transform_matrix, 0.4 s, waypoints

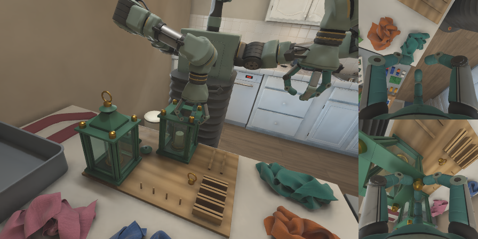R 422 58 211, 0 0 -100, 99 11 0, 24, tips 0 -20 132, 17 10 132, -18 10 132. L 369 371 361, -1 0 -100, -56 -83 0, 29, tips 0 23 133, 19 -11 133, -20 -11 133. Base. Camera 963 186 530, -83 -27 -50, -36 93 9
right matrix: -0.112 0.994 0.003 0.422 0.994 0.112 -0.002 0.058 -0.002 0.003 -1.000 0.211; gripper: 0.024; thumb: 0.000 -0.020 0.132; index: 0.017 0.010 0.132; middle: -0.018 0.010 0.132
left matrix: 0.826 -0.563 -0.005 0.369 -0.563 -0.826 0.000 0.371 -0.004 0.003 -1.000 0.361; gripper: 0.029; thumb: 0.000 0.023 0.133; index: 0.019 -0.011 0.133; middle: -0.020 -0.011 0.133
base: 0.000 0.000 0.000

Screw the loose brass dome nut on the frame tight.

right matrix: -0.776 0.631 0.002 0.421 0.631 0.776 0.000 0.058 -0.001 0.001 -1.000 0.211; gripper: 0.014; thumb: 0.000 -0.018 0.132; index: 0.012 0.007 0.132; middle: -0.012 0.007 0.132
left matrix: 0.827 -0.563 -0.005 0.369 -0.563 -0.827 0.000 0.371 -0.004 0.003 -1.000 0.361
